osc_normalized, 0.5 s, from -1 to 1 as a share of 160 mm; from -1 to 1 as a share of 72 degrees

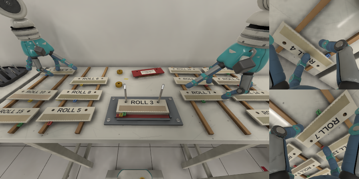R 369 -258 47, -1 0 -100, 100 1 -1, 56, tips 0 -35 123, 93 0 111, 0 35 123, -93 0 111. L 502 352 27, 1 0 -100, -100 -2 -1, 29, tips 0 21 123, 96 0 108, 0 -21 123, -96 0 108. Base. Head 0 43. Camera 160 0 234, 73 0 -68, 0 -100 0

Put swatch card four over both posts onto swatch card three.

[0.000, 0.000, 0.000, 0.000, 0.000, 0.000, 0.10, 0.000, 0.000, 0.000, 0.000, 0.000, 0.000, 0.000, 0.000, 0.000, 0.000, 0.000, 0.000, 0.112, 0.003, 0.057, 0.000, 0.000, 0.000, 0.18, 0.000, 0.050, 0.000, 0.000, 0.000, 0.000, 0.000, -0.043, -0.010, 0.000, 0.000, 0.000, 0.000, 0.000, 0.000, 0.000, 0.000]
